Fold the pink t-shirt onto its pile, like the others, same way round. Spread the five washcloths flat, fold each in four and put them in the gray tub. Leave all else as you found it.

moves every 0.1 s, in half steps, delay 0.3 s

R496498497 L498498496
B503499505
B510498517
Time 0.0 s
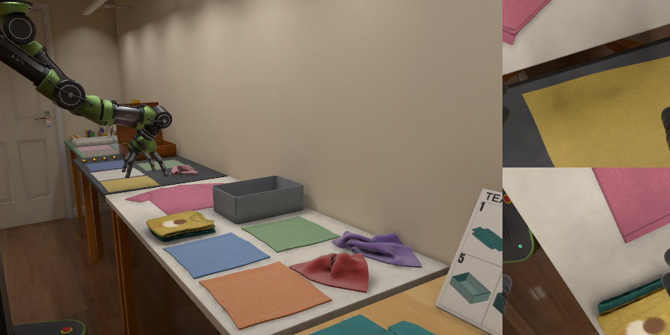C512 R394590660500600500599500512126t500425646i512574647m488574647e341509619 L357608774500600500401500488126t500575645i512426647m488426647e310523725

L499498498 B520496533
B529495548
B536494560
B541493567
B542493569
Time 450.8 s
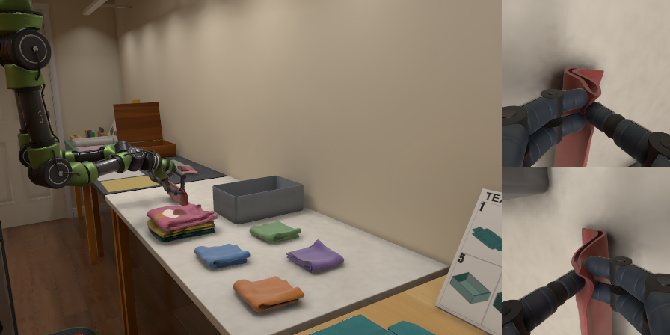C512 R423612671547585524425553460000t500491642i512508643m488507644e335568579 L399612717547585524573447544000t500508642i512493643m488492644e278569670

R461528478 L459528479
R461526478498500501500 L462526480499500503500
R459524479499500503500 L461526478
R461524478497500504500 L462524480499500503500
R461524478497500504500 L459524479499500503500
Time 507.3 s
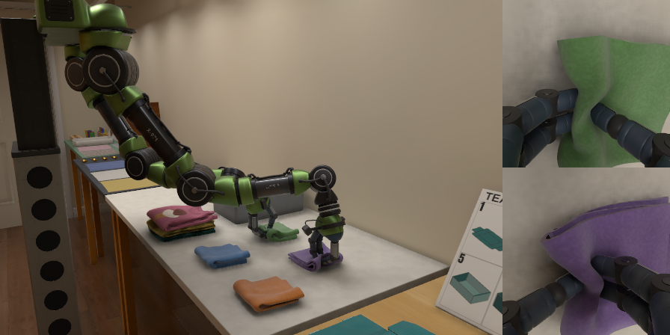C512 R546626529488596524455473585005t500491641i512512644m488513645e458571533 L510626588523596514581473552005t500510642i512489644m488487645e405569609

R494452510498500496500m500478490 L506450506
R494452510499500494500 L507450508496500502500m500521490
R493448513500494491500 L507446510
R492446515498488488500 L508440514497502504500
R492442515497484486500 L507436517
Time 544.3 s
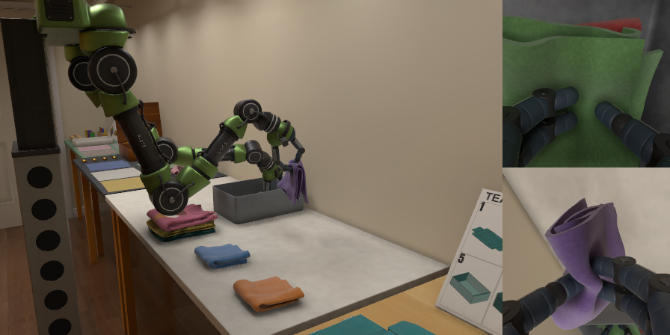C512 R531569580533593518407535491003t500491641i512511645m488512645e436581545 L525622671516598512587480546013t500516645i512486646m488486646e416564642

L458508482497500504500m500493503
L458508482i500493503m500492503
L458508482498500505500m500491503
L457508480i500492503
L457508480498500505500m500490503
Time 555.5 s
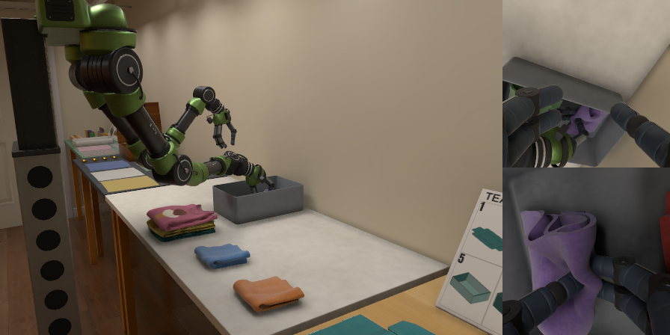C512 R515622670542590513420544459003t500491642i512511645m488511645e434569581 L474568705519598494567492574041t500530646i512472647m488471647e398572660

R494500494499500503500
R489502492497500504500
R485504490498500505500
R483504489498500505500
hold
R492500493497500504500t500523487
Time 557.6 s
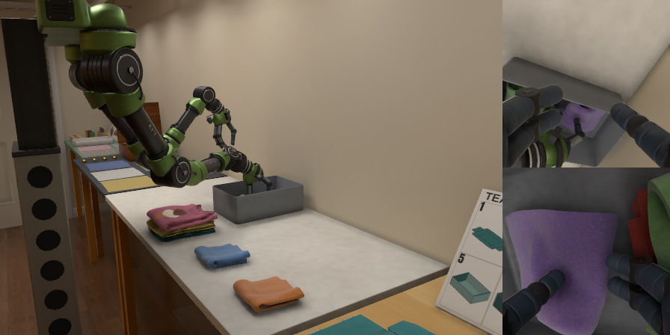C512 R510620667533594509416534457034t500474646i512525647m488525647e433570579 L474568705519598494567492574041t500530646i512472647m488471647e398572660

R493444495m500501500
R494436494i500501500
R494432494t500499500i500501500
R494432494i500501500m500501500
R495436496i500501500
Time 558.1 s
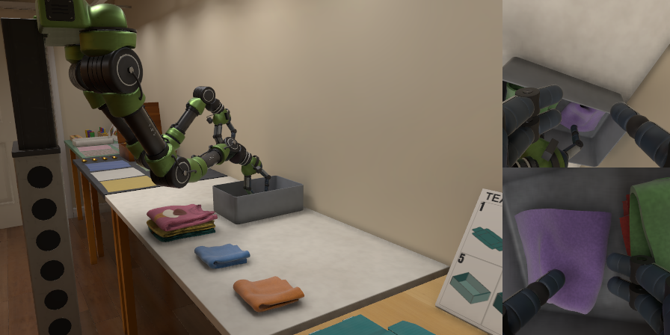C512 R508611666531595508416531456036t500473646i512526647m488526647e433570579 L474568705519598494567492574041t500530646i512472647m488471647e398572660

R496454497
hold
hold
hold
hold
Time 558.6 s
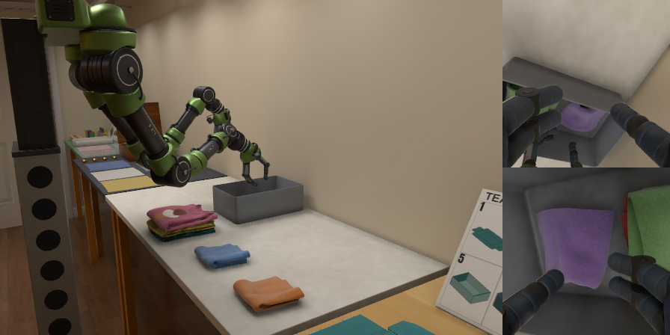C512 R507599666531595508416531456037t500472646i512527647m488527647e433570580 L474568705519598494567492574041t500530646i512472647m488471647e398572660

R504472503498500505500m500501500
R509446509496500509500t500499500i500501500
R517426514495500512500
R518422515493500513500
R516422516493500513500i500501500
R516420516493500513500t500499500m500501500
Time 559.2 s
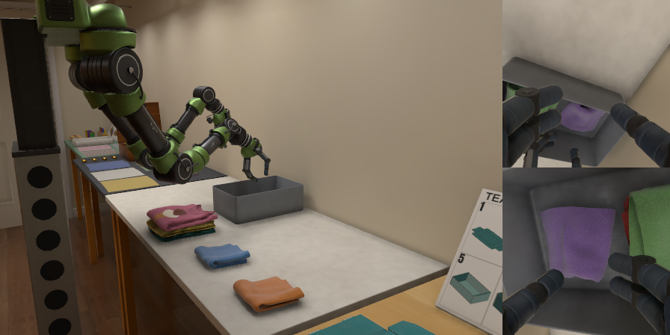C512 R509593667527596506414527456039t500471646i512527647m488527647e436566584 L474568705519598494567492574041t500530646i512472647m488471647e398572660

R515422515493500513500
R515424515493500513500
R509446509
hold
hold
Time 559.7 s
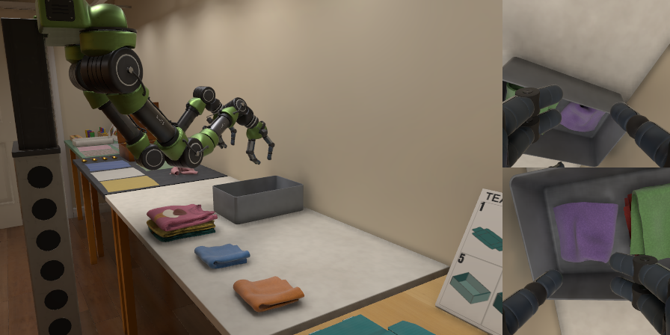C512 R512576671518598501412516455040t500471646i512528647m488528647e444555593 L474568705519598494567492574041t500530646i512472647m488471647e398572660

hold
hold
hold
R513514477
R526530456
R535542440
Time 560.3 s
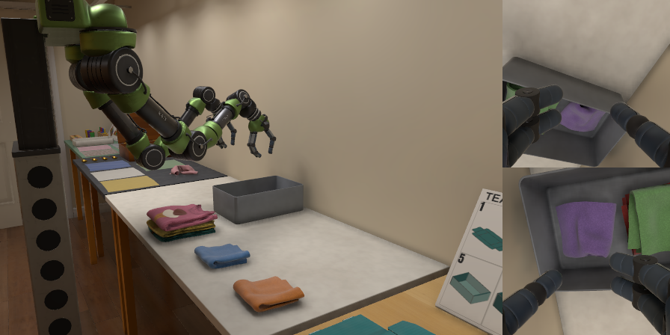C512 R513573672516599500412514455041t500470646i512528647m488528647e445552595 L474568705519598494567492574041t500530646i512472647m488471647e398572660

R538546436
R538546436
R538546436
R538546436
R537542439
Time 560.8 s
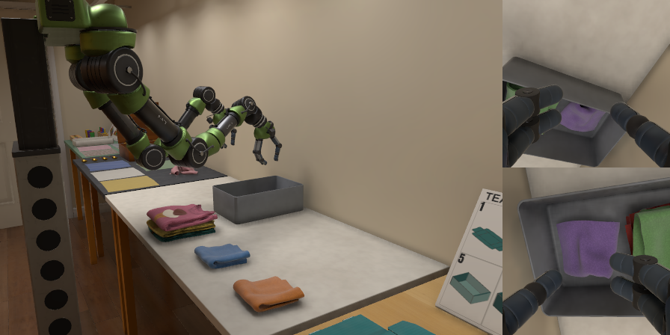C512 R520581661516599500412514455041t500470646i512528647m488528647e447558588 L474568705519598494567492574041t500530646i512472647m488471647e398572660

R523530455
R512514475
hold
hold
L499498498
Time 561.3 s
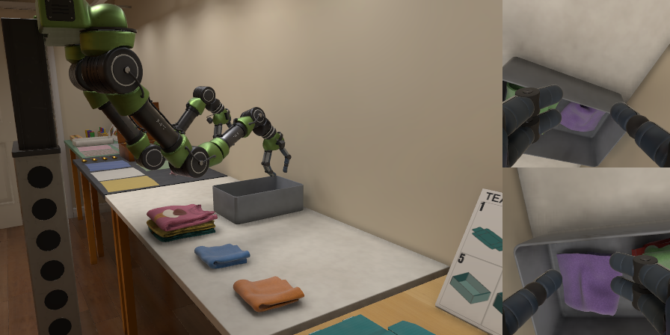C512 R526589651516599500412514455041t500470646i512528647m488528647e447563580 L474568705519598494567492574041t500530646i512472647m488471647e398572660

hold
R487504509503502501500t500501500i500499500m500499500
R468518529504504500500
R450530546508506498500t500503499i500498499m500497499
R440536553510506497500t500501500i500499500m500499500
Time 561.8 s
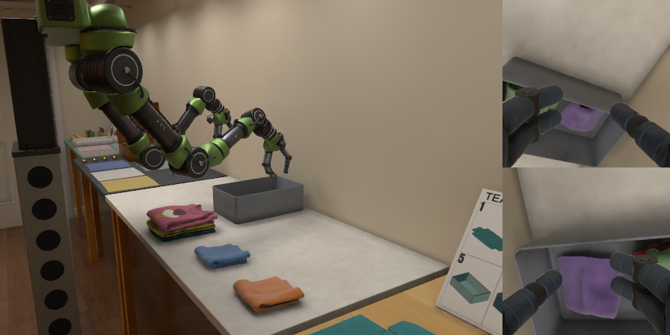C512 R526589651516599500412514455041t500471646i512528647m488528647e447563580 L475568705519598494567492574041t500530646i512472647m488471647e398572660

R435538556510506497500t500503500i500499500m500498500
R435538556510506497500t500506498i500496499m500495499
R448540547508506498500t500503499i500498500m500498499
R469546526t500499500i500499500m500501500
R487550509i500501501m500502501
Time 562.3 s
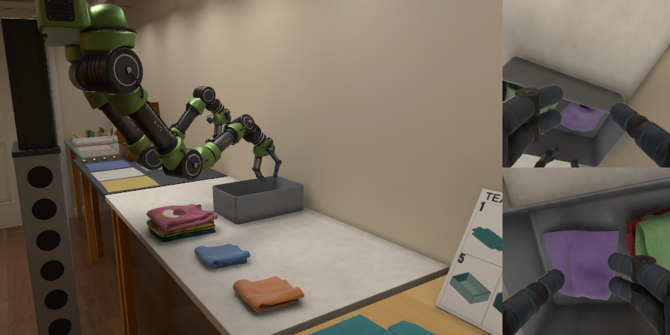C512 R514597662517598506410518460034t500474645i512526646m488525647e440565583 L474568705519598494567492574041t500530646i512472647m488471647e398572660

R496554500
R498554496
R498556496
R498556496
R499554498
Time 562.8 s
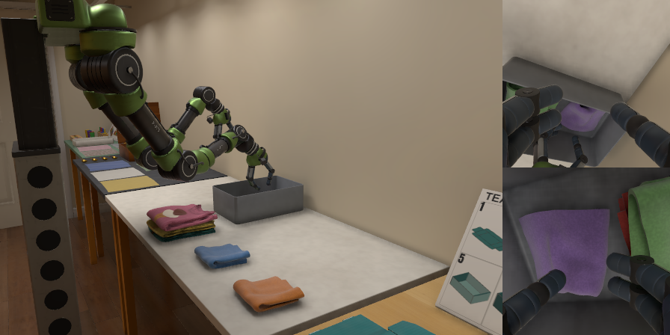C512 R510608666518598507410519462035t500474645i512526647m488526647e438566583 L475568705519598494567492574041t500530646i512472647m488471647e398572660

R499544498
hold
hold
R498500496
hold
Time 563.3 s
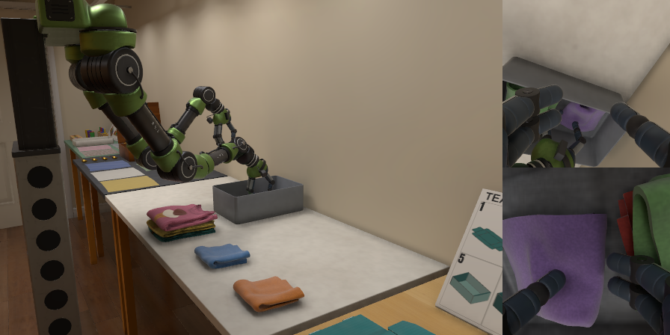C512 R510619666518598507410519462035t500474645i512526647m488526647e437567582 L475568705519598494567492574041t500530646i512472647m488471647e398572660

hold
R498506496
R498514496
R498520496
R498520496502502499500
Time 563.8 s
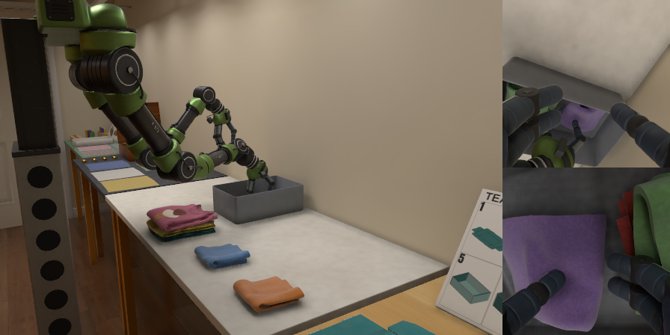C512 R510619666518598507410519462035t500474645i512526647m488526647e437567582 L474568705519598494567492574041t500530646i512472647m488471647e398572660

R496520497
R495522496500502500500
R495520496
R498516496
R499514498
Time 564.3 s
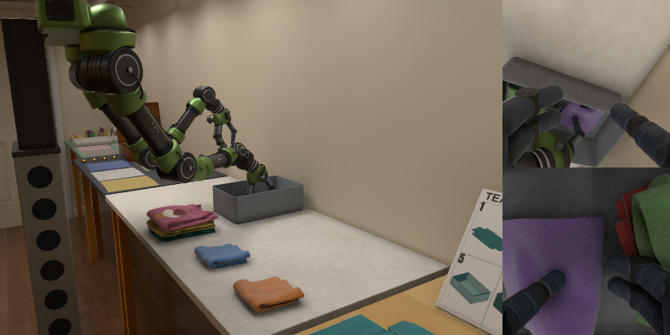C512 R510624666518598508409520463035t500474645i512526647m488526647e437567582 L474568705519598494567492574041t500530646i512472647m488471647e398572660

R499514498i500499500m500499500
R501512497501500497500t500505499i500496499m500495499
R501510497503500496500t500503500i500497500m500496500
R504508498503500494500t500506499i500495499m500495499
R504506498503500494500t500515495i500489497m500489497
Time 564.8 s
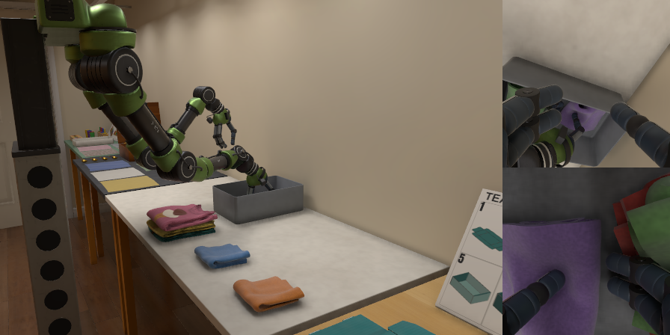C512 R510626666518598507409520463033t500474645i512524647m488524647e437566582 L474568705519598494567491574041t500530646i512472647m488471647e398572660

R504506498502500492500t500504500i500498500m500498500
R503504496502500492500t500508497i500494498m500493498
R502504499504500491500t500517493i500486495m500485495
R504504498504500491500t500527486i500477491m500477490
R504504498504500491500m500480491
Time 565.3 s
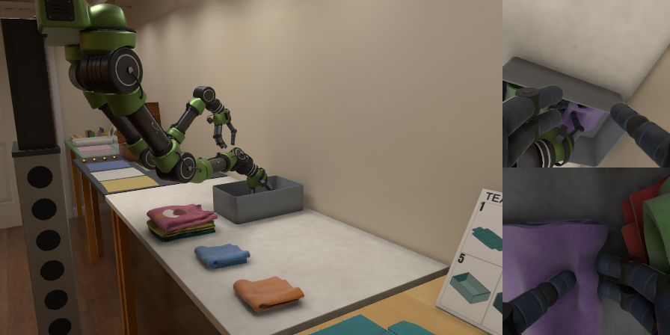C512 R511627666523597509410525463017t500482643i512517645m488517645e436567581 L474568705519598494567492574041t500530646i512472647m488471647e398572660

Rt500521489m500481492
Rt500521489i500484493
hold
hold
Rt500522488i500484493m500481491
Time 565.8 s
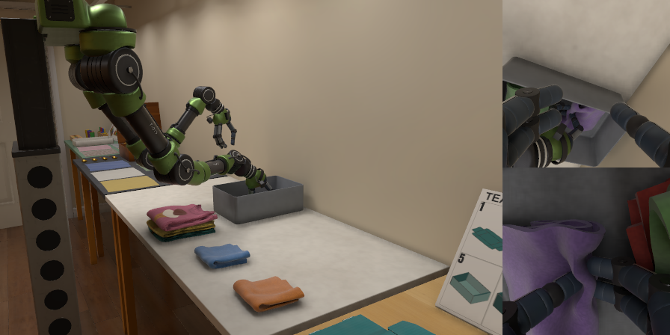C512 R512627667528595512412530464003t500489641i512509643m488510644e435569580 L474568705519598494567492574041t500530646i512472647m488471647e398572660

hold
Ri500483493
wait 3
Rt500523488i500483492
hold
hold
Rm500480491
hold
Rt500523487
hold
hold
R504492498499500498500
R505484502496498497500
R507474505496496497500
R508470507495494498500
R508468507495494498500
R507470505495494498500
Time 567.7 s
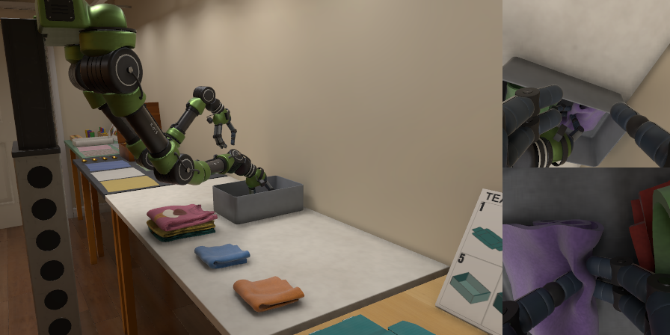C512 R512625667529595510413531462003t500489642i512508643m488510644e436568581 L475568705519598494567492574041t500530646i512472647m488471647e398572660

R507470505496494497500
R507468505496494497500
R513468507499496494500
R515468508501498493500
R518468508502500492500
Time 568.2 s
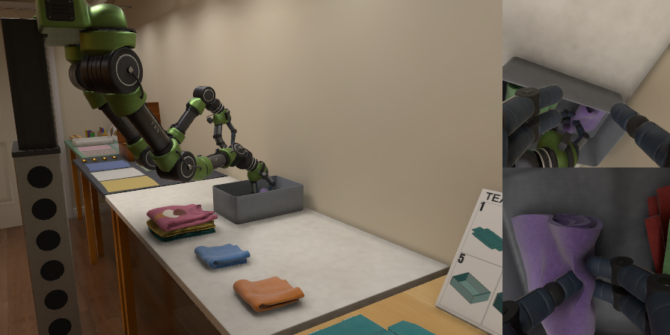C512 R514619669530595508415530457003t500489641i512508644m488510644e437566583 L474568705519598494567492574041t500530646i512472647m488471647e398572660

R520466507504500491500
R521466509505500493500
R521466509505500493500
R521466509504500491500
R520468507504500491500
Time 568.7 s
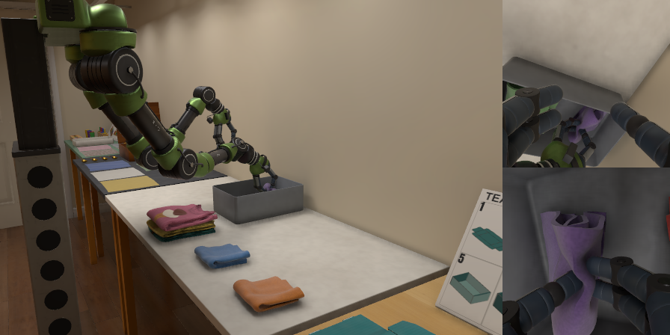C512 R518612671535593510417536457003t500489642i512508643m488510644e438565584 L474568705519598494567492574041t500530646i512472647m488471647e398572660

R520466507506500490500
R517462507506500490500
R517460507506500490500
R517460507505500488500
R517460507505500488500
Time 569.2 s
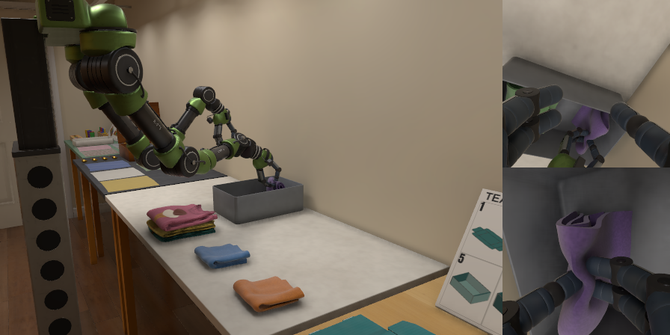C512 R523605674541590513419542459002t500489642i512508643m488509644e440563586 L475568705519598494567492574041t500530646i512472647m488471647e398572660

R517462507505500488500
R512472505i500483492
hold
Rt500524487
R498498496
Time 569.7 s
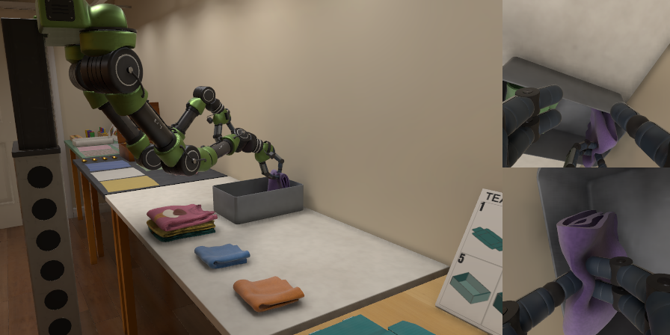C512 R527597676547587516423550460002t500489642i512508643m488509644e440562587 L474568705519598494567492574041t500530646i512472647m488471647e398572660

hold
Rt500524486i500482491m500480490
hold
hold
hold
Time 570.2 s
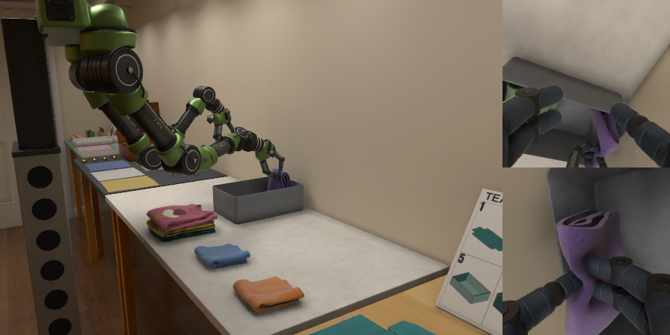C512 R527597676548586516423550460002t500489642i512508644m488509644e440562587 L474568705519598494567492574041t500530646i512472647m488471647e398572660

hold
hold
hold
hold
hold
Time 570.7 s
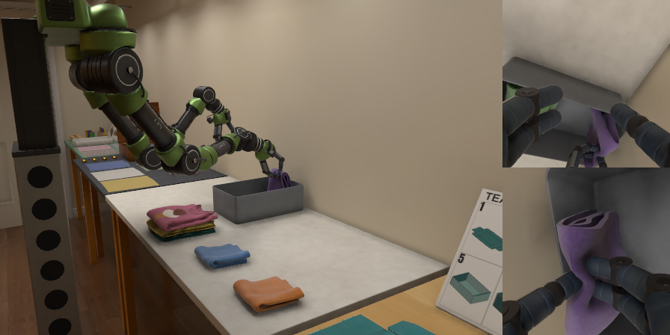C512 R527597676548586516423550460002t500489642i512508644m488509644e440562587 L474568705519598494567492574041t500530646i512472647m488471647e398572660

hold
hold
hold
hold
hold
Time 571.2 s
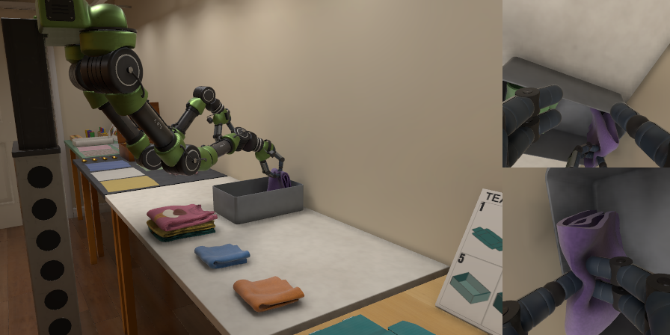C512 R527597676548586516423550460002t500489642i512508644m488509644e440562587 L474568705519598494567492574041t500530646i512472647m488471647e398572660

R508508498506500490500 L510492490
R517518498511500483500 L521486484
R525528496513500477500 L531480478
R526526497512500475500 L533480477
R517524498508498482500 L530482479
R506522499 L524484482
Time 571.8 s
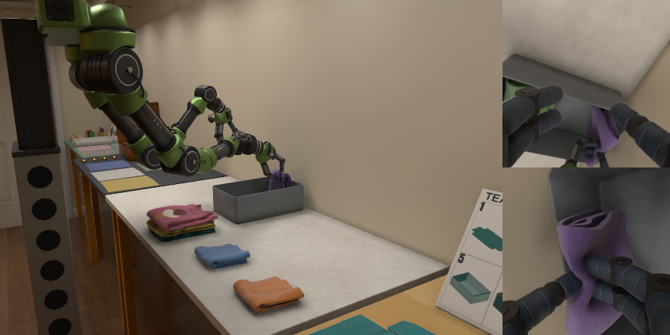C512 R530600676554582520427557463002t500489642i512508643m488509644e440563585 L477567704519598494567491574041t500530646i512472647m488471647e400570659

R499520498 L521486484
R498520496 L521486484
R498520496502500499500 L523486483
R495518496 L521486484
R484512491499500503500 L514490488
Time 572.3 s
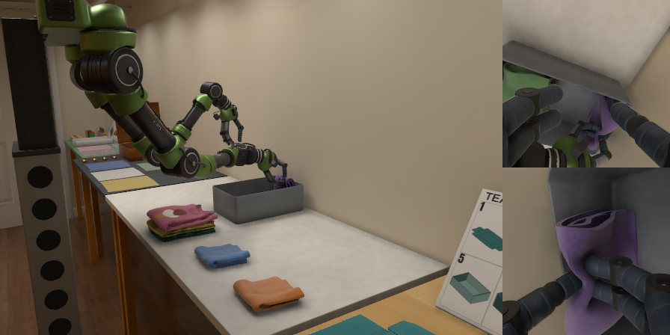C512 R532605676560577523432564465002t500489642i512508643m488509644e440564585 L483564700519598494567492574041t500530646i512472647m488471647e405568659

R470508482497500506500
R461504478496500509500
R457502476494500510500
R457504476493500513500
R458504477492500515500 L499498498
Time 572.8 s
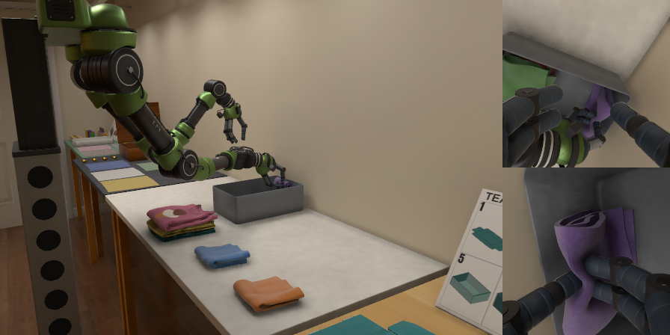C512 R528608674558579522430562464002t500489642i512508643m488509644e437566582 L486562699519598494567492574041t500530646i512472647m488471647e407566659

R461506478492500518500
R462504480491500516500
R471504484493500513500
hold
hold
